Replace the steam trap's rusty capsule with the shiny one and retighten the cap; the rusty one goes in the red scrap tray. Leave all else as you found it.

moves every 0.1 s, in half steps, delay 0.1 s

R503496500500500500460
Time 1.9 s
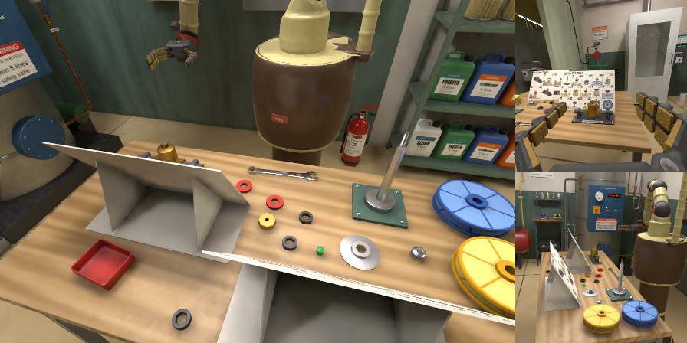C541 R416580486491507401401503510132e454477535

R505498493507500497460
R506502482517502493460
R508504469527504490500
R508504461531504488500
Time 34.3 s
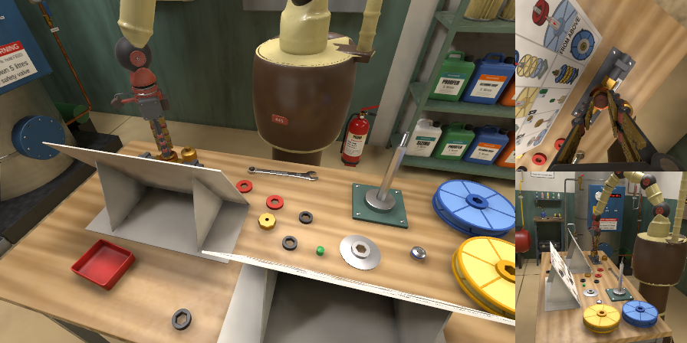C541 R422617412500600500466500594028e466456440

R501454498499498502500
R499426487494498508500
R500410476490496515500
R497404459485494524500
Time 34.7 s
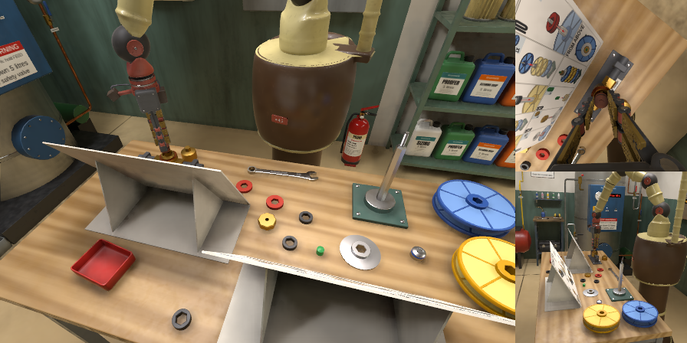C541 R422610411498600498466501594028e470450442

R497414449482492529500
R495424442479492529500
R491426440478490528500
R488428437478490528500
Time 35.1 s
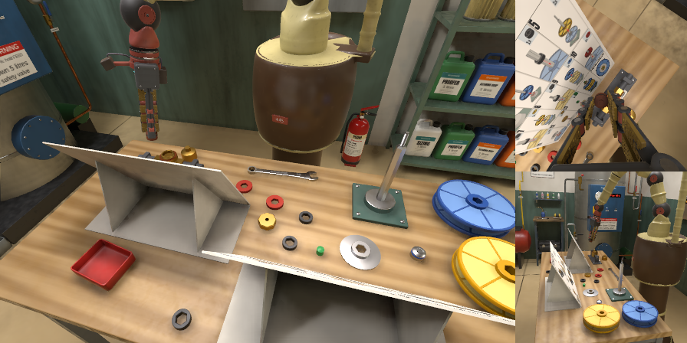C541 R421592401479597486460505592028e484438446

R489428433479490527500
R487428425484490518500
R486426416490490510500
R482428411495490504500
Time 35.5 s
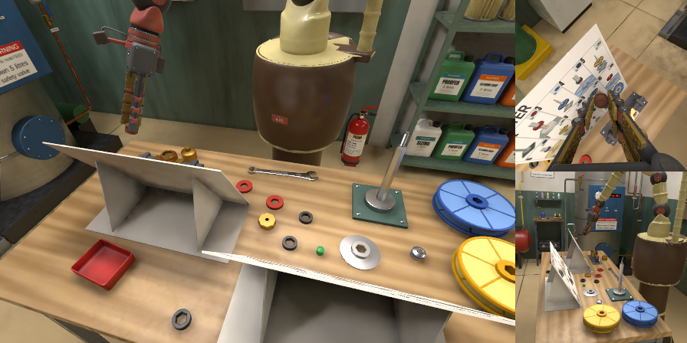C541 R418578387464589471452510587028e492433448

R480434407496490502500
R481446403496490502500
R480460400498490503500
R480484397497490505500
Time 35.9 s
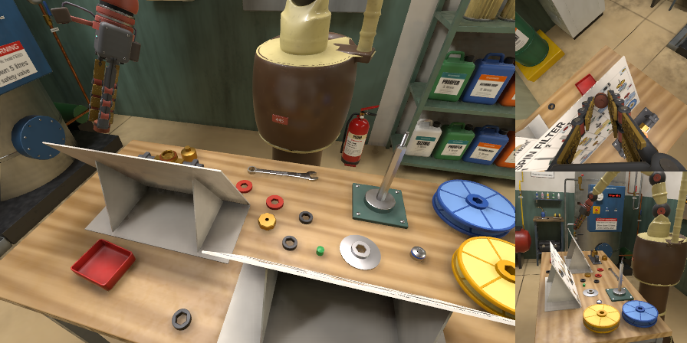C541 R413565368465587466446511584028e494432444

R479510399495492504500
R480538404495492504500
R481558413495492504500
R486574424496494502500
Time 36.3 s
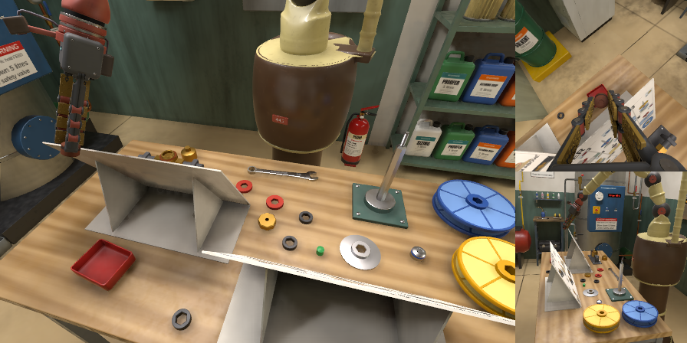C541 R409566346465586463441511580028e489440433

R486582434496494502500
R487588442501496498500
R490594449509496491500
R492596460519498484500
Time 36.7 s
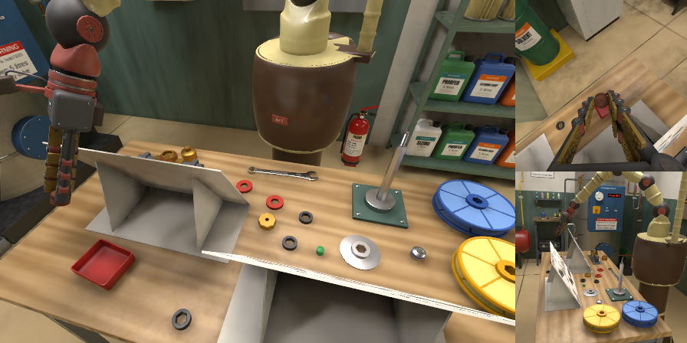C541 R405583331467586461438511578028e481456420

R492598473525498479500
R497598493526500477500
R503596510526500477500
R506584519521500481500
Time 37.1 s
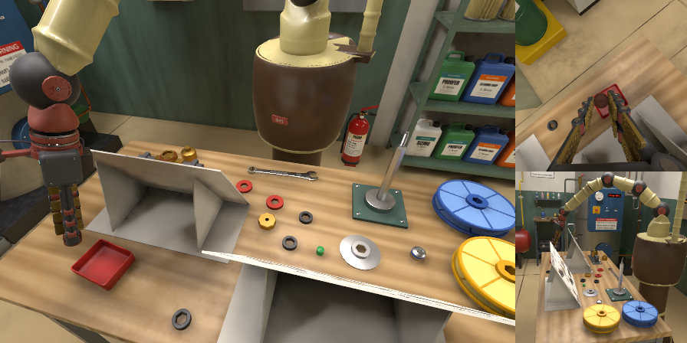C541 R403604324480595477438506578028e473477407

R504570518515500486500
R504552512507500493500
R503536510
R502520504
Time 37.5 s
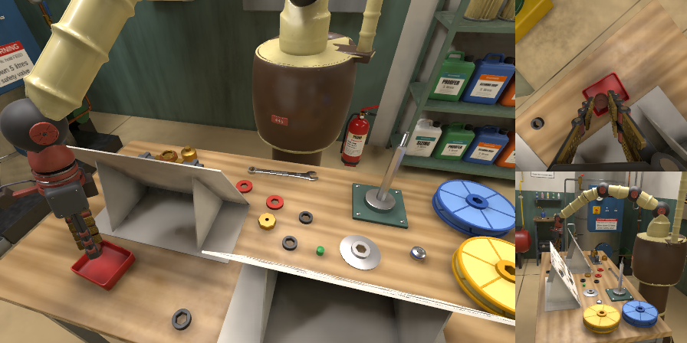C541 R404620327491599488439504579028e468493403

R502508501
R502502501
hold
hold
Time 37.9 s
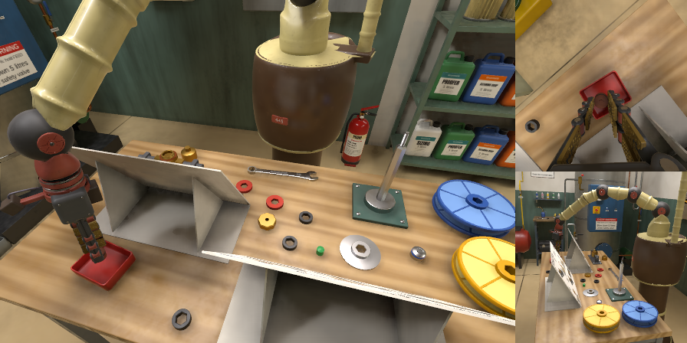C541 R404624327491599488439504579028e468495403

hold
R496514502499502502500
R490534500497502505500
R492548501
R496542499
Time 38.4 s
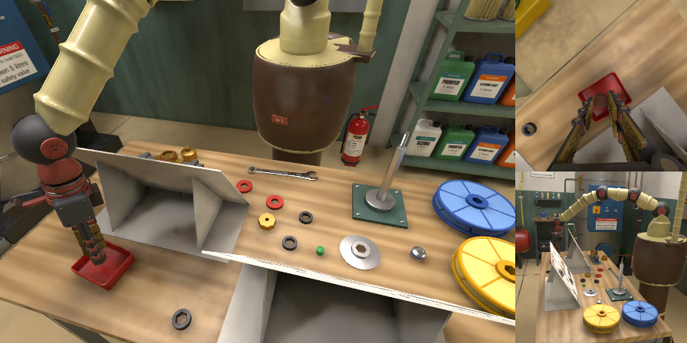C541 R403627328490599488439503580028e467499402

R502530501
R503516502499500502514
R503502502499500502509
hold
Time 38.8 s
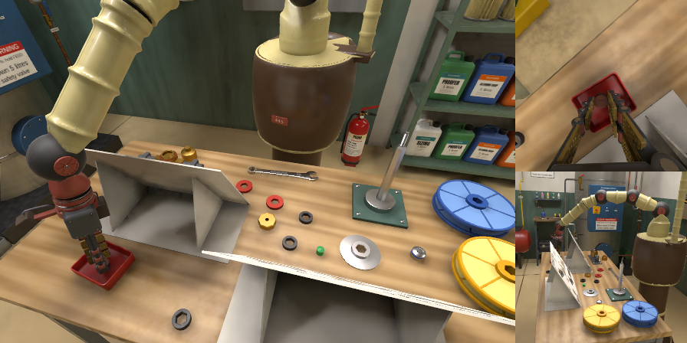C541 R402635327489599487439503580028e466504401

hold
hold
hold
hold
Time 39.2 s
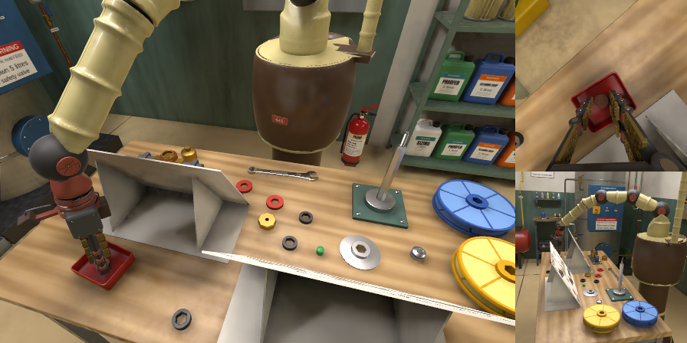C541 R402635327488598487439503580037e466504401

R502494501
hold
hold
hold
R500476503
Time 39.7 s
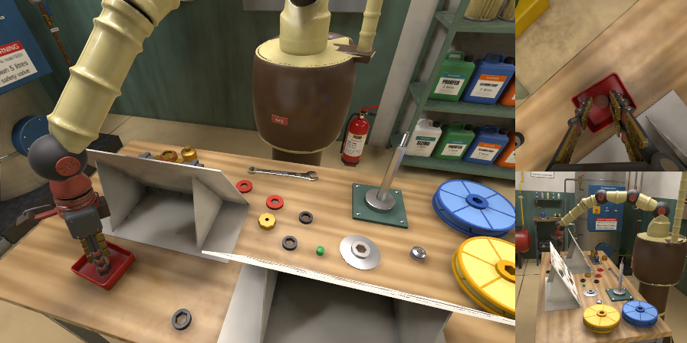C541 R402635327488598487439503580037e466504401

R502454501500500500513
R503432492497500500500
R510428483495498504500
R515418464485496514500
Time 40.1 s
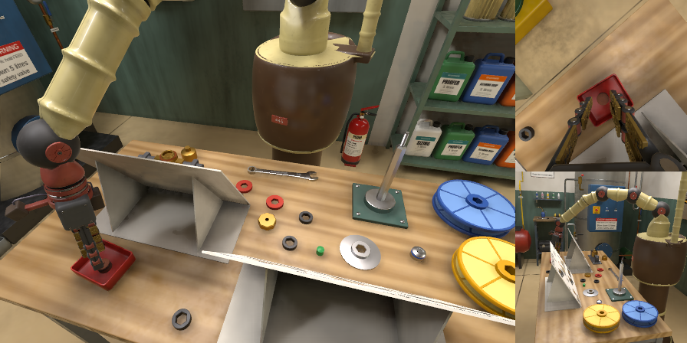C541 R402626326488598486439504579037e467498402

R525416451476494520500
R537414448471492524500
R548418453469490522500
R563422464473490520500
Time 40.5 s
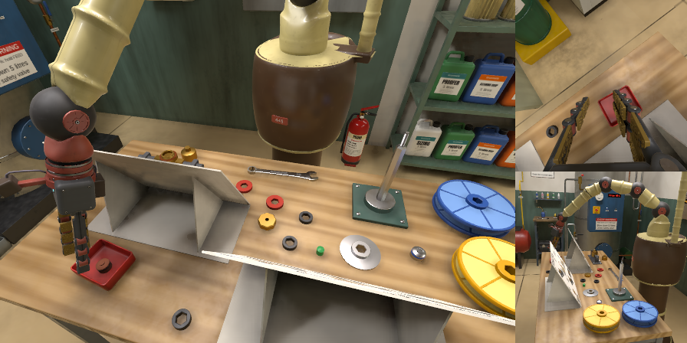C541 R408609316475592468435508575050e475482404

R575426477478490517500
R590432490487488508500
R600440505497488500500
R606450516502488497500
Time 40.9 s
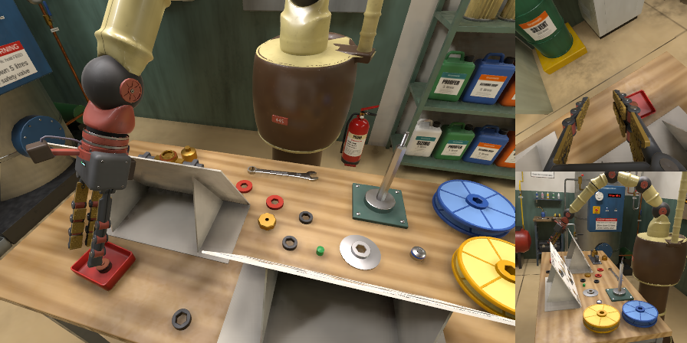C541 R424595312470584454428512568050e486466408

R607454522504488498500
R607458525504488498500
R609456523505488496500
R608454520505486496500
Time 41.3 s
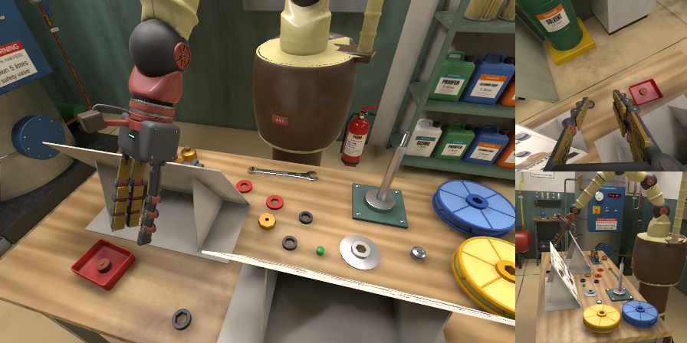C541 R446586316474585453423511562050e498453413

R607452515504484498500
R609458509502484497500
R611464506502484497500
R616480506504482498500
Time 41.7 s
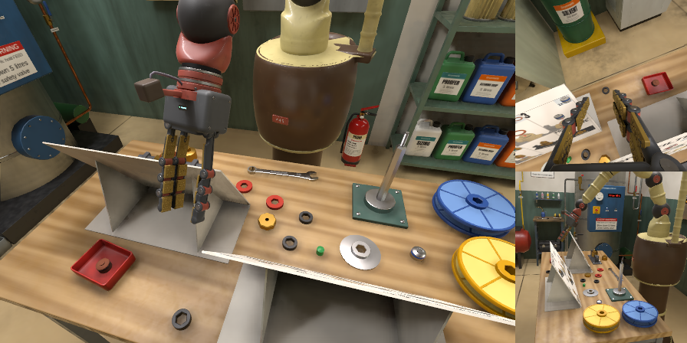C541 R469577318480586452417511554050e509443419

R617496507504482498500
R616512509504482498500
R615522511502482497500
R613532514501480498500
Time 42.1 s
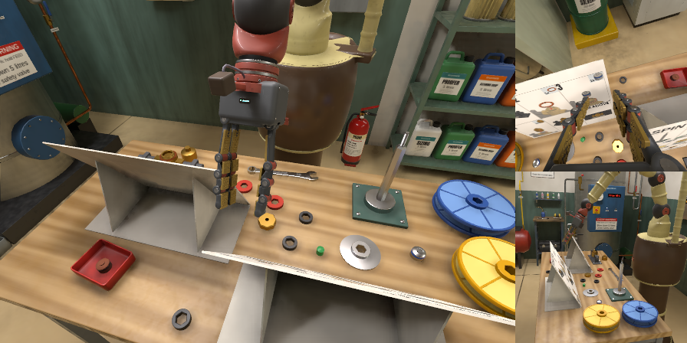C541 R493577319487587452410510543050e519439421

R612536516503482500500
R610540517503482500500
R612544518501482498500
R613546521501480498500
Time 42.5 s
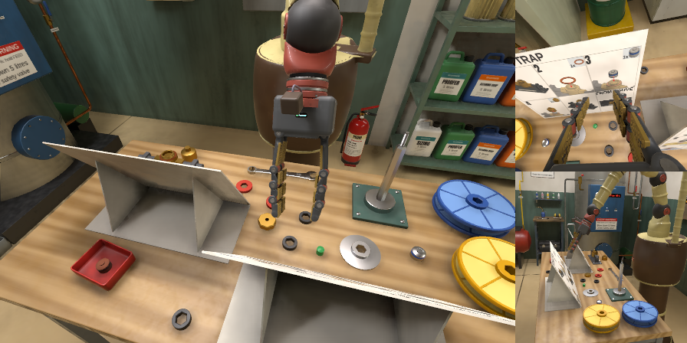C541 R518587322494587452405510530050e529442419

R613548521501480498500
R611550520500482500500
R610552522500482500500
R610550522503480500500
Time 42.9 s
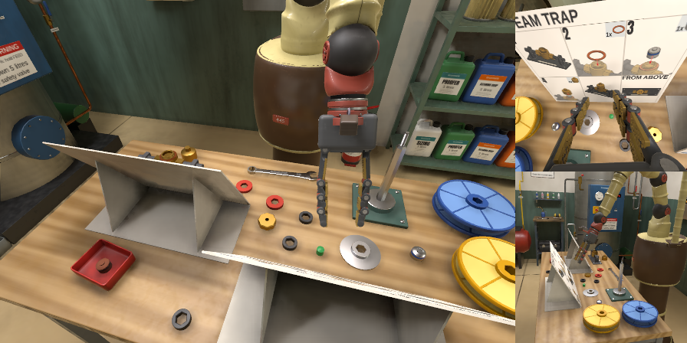C541 R537596325500588452402510518050e536446415

R609552523510480500500
R599546516519482501500
R590542515525484503500
R590540512531484505500
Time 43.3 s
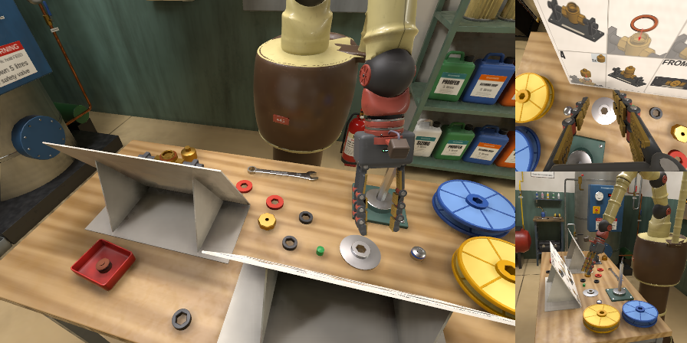C541 R557607328505592461401508506050e546452410

R593544514535484505500
R591544513535484505500
R588546514534484507500
R581544513530484506500
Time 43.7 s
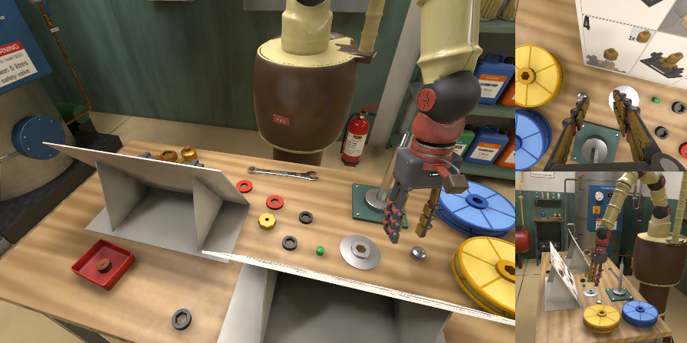C541 R576617330503599484400503497050e557461402

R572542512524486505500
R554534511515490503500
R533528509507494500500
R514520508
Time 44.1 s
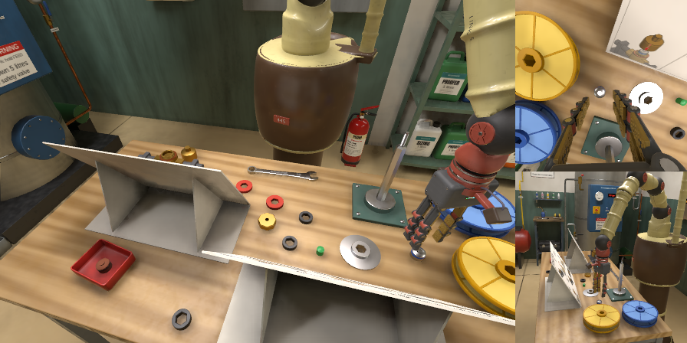C541 R589626332499600500401499488050e568473396

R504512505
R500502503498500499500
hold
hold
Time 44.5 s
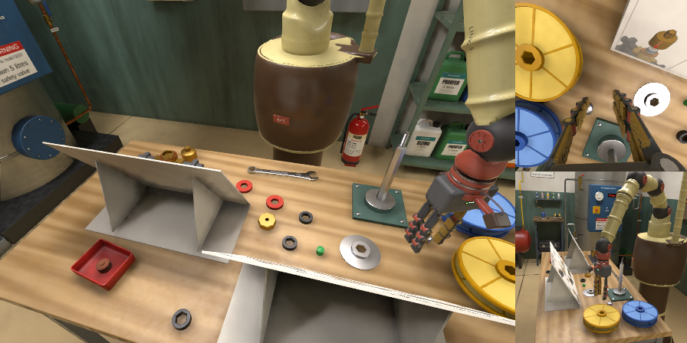C541 R590628333500600500401500488050e569476395

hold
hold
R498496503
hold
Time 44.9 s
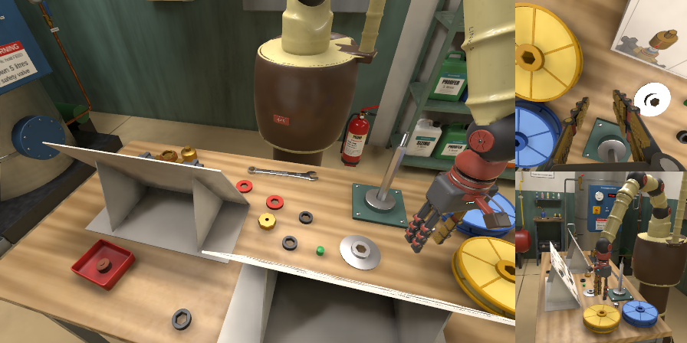C541 R590628332500600500401500488050e569476395

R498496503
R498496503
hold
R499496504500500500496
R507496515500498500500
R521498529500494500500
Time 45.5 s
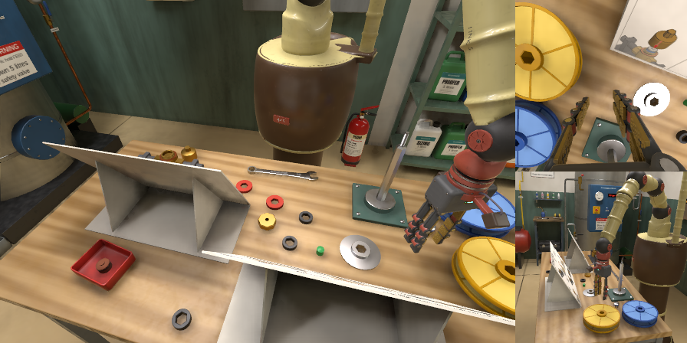C541 R590628333500600500401500488050e569476395

R536498550500490500506
R546500562500488500500
R545500564500488500500
R538500554500490500500
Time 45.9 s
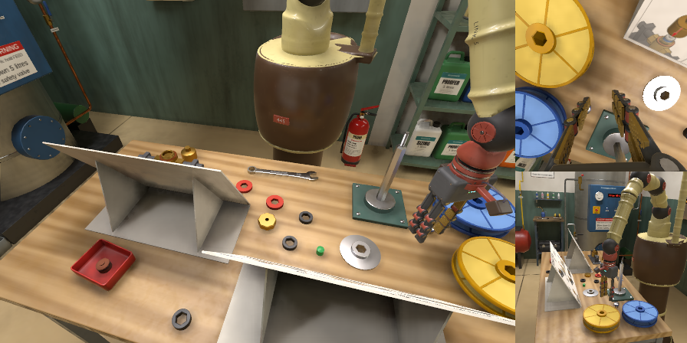C541 R597629341500600500402500482046e574474398

R527498541500492500500
R519498528498494499500
R513496519501494498500
R507498515
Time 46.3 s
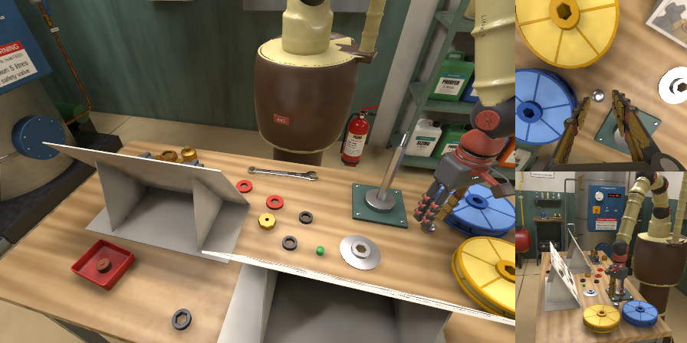C541 R603629350499600499403499476046e578472402

R504496508
hold
hold
hold
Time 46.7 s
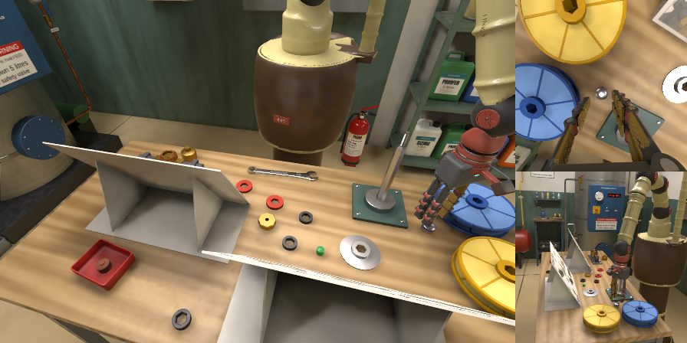C541 R605629351500600500403500474046e579472403

R498498499498500499504
R501500496
R501500496
R500498497
hold
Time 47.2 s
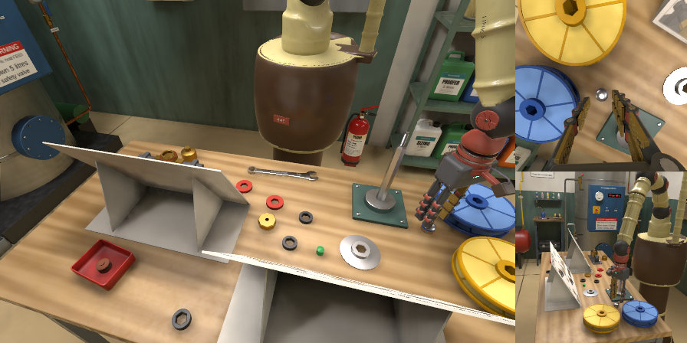C541 R605630350500600500403500474047e579472402

hold
hold
R500496503
hold
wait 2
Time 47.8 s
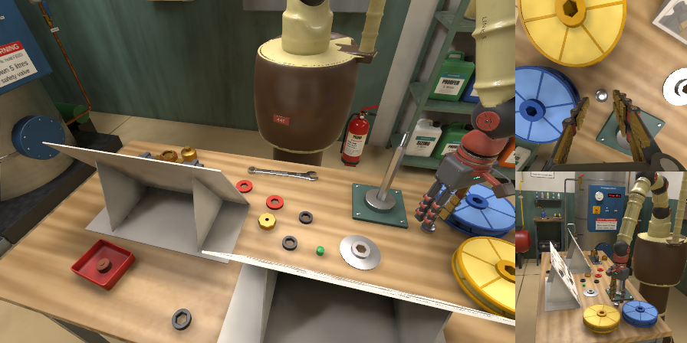C541 R605630350500600500403500474050e579472402

R499508502500500500492
R499520502
R499526502
R498522499
R499514502
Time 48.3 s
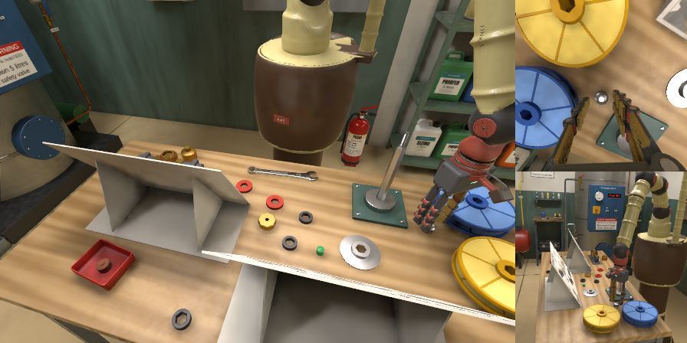C541 R605635350500600500403500474043e580477400

R498506503
hold
Re500522507
R500496503500502500500
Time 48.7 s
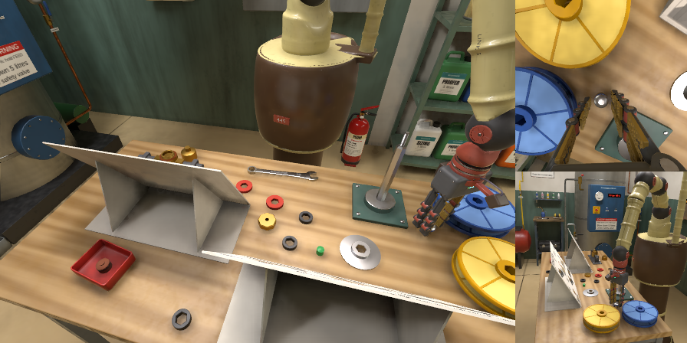C541 R605636350500600500403500474042e580477400

hold
hold
R499496502499500502460
R499496502500500500460
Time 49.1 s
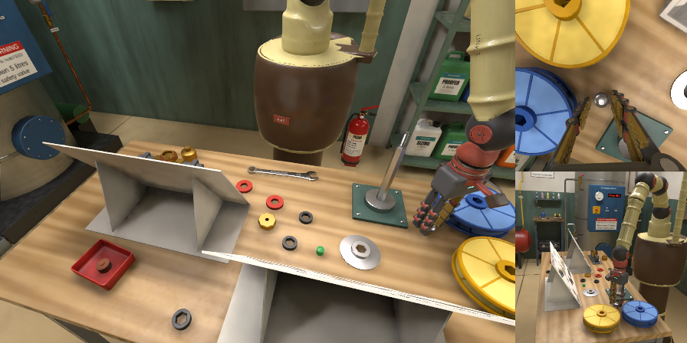C541 R605636350500600500403500475042e580478401

R499496502500500500460
hold
hold
R500496503500500500462
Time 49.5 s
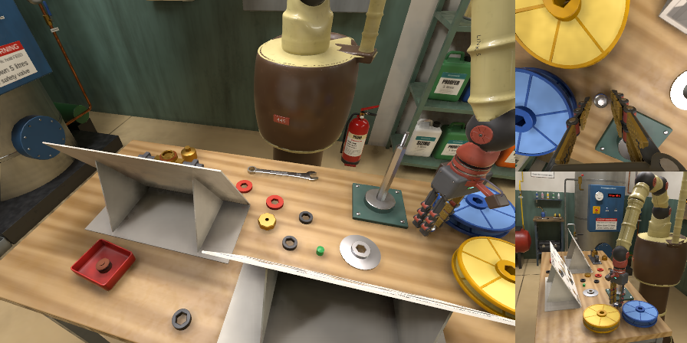C541 R605637349500600500403500475038e580478401

Re499512504
hold
hold
hold
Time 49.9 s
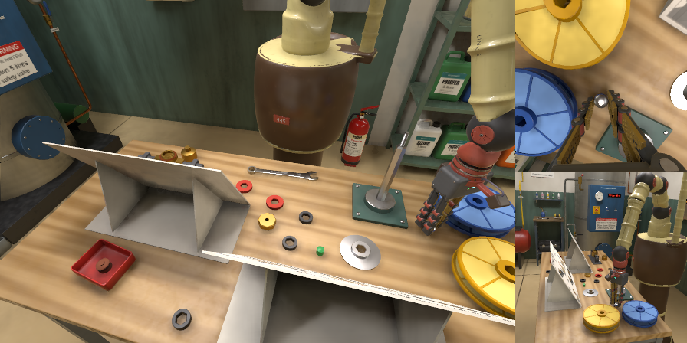C541 R605636349500600500403500475028e579479401

hold
hold
R498474503
R497450498497500498500
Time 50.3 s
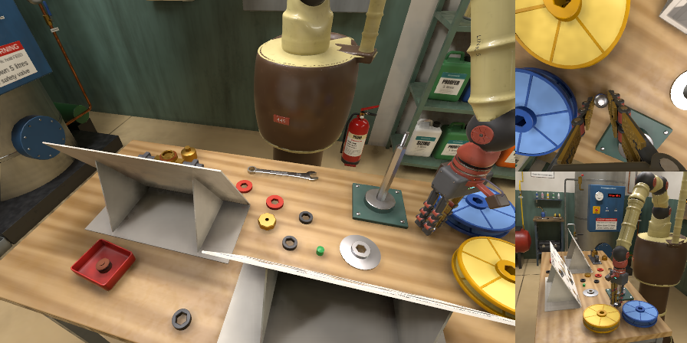C541 R605636350500600500403500475028e579479401

R489424477487502494500
R479416461480506491500
R468414448472510488500
R461424445468512487500
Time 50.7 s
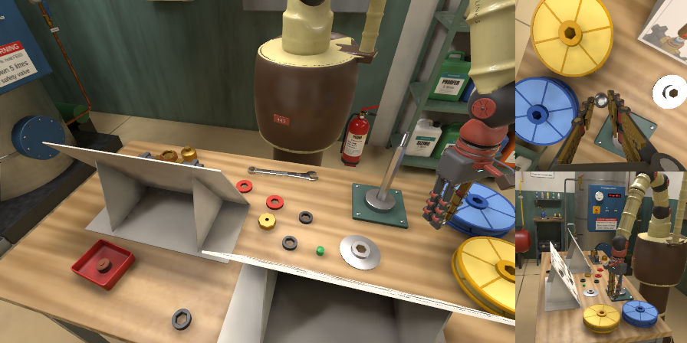C541 R602622344505599490403502477028e575468406

R452432446466512486500
R446438452465512487500
R432442461466514488500
R421446473470516491500
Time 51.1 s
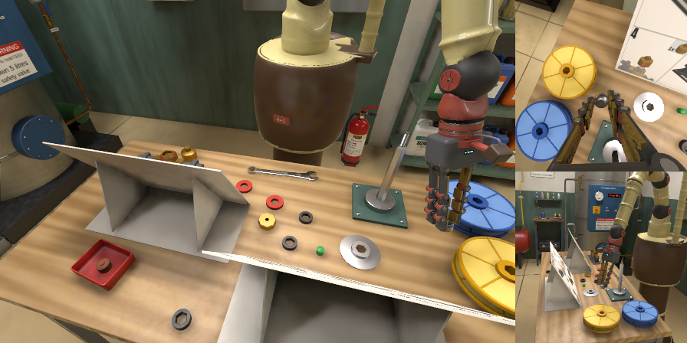C541 R592608333513593466401508485028e565457411

R407452490480516493500
R393460505491518499500
R386470522500518500500
R385476534502518501500
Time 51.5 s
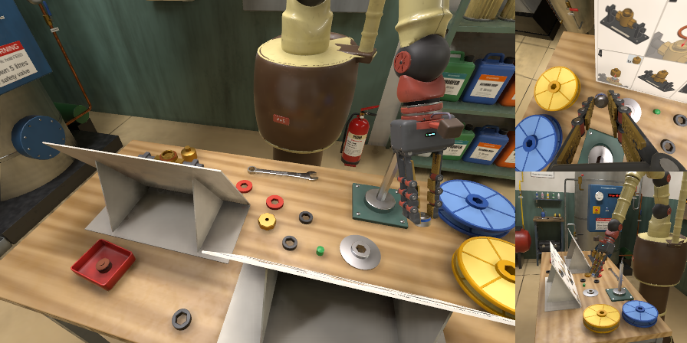C541 R573600331512588453401511495028e554450417

R386484547502520501500
R389488553503520502500
R391492557503520502500
R392494558504520501500
